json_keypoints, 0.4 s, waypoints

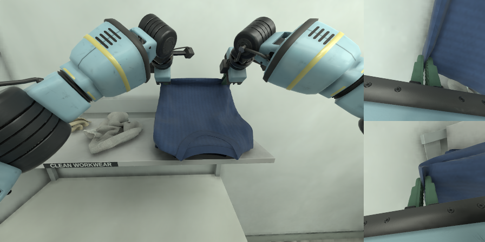R 690 -206 1421, 85 -2 -52, -52 1 -85, 6. L 691 31 1422, 85 -2 -52, -52 0 -85, 6. Base. Head -3 20. Camera 146 -5 1451, 94 -5 -35, -5 -100 0
{"right": {"points": [588.1, -203.6, 1483.6, 697.2, -206.0, 1432.0, 683.7, -205.7, 1409.9]}, "left": {"points": [588.4, 33.2, 1484.9, 683.9, 31.1, 1411.1, 697.3, 31.0, 1433.0]}, "base": [0.0, 0.0, 0.000], "head": [-0.050, 0.353]}

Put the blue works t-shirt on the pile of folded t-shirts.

{"right": {"points": [616.3, -203.6, 1449.8, 722.4, -206.8, 1393.0, 711.6, -206.7, 1376.2]}, "left": {"points": [616.8, 32.5, 1450.4, 711.9, 30.9, 1376.6, 722.8, 30.9, 1393.4]}, "base": [0.0, -0.2, 0.000]}
